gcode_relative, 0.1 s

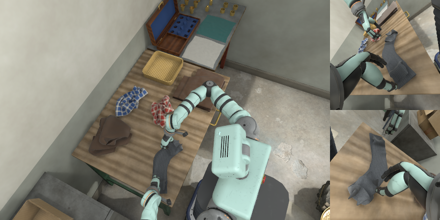R 438 -76 895, -10 -24 -96, 36 89 -27, 27, tips 13 20 105, 18 59 105, 3 59 105. L 390 162 892, 0 0 -100, -47 88 0, 58, tips 13 -4 105, 17 -75 106, 4 -75 105. Base. Camera 175 356 2148, 27 -43 -86, -89 -45 -5

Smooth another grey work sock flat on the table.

T1 G91 G1 X-0.8 Y-2.1 Z0.3 A0.4 B-0.3 C0.0 S34.7
T1 M100 (thumb) 0.0 -4.1 0.0
T1 M100 (index) -0.1 5.1 -0.1
T1 M100 (middle) 0.0 4.5 0.0
T2 G91 G1 X0.0 Y0.0 Z0.0 A0.0 B0.0 C0.0 S57.7
